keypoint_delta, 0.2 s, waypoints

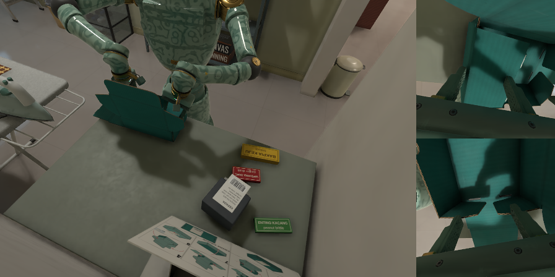R -283 658 702, 2 100 3, -22 4 -97, 81. L -97 654 634, -25 96 10, -92 -27 30, 65. Base. Camera 1532, 5 79 61, 100 -6 0

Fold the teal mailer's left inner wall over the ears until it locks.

R500509497498501491500497500 L499502499500499500500499500 B500500500
